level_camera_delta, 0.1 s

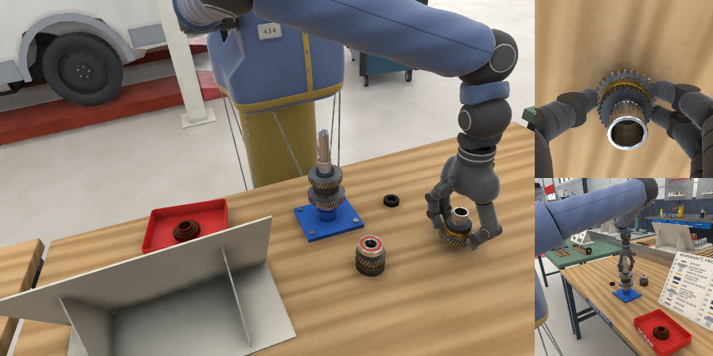R 328 587 561, 0 100 0, -39 0 92, 55, tips 0 -39 176, 15 39 178, -15 39 178. Base. Camera 631, -8 58 81, 99 13 0

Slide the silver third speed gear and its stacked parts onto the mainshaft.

R501498500500500500485t500522494i500483497m500484497 B500500500
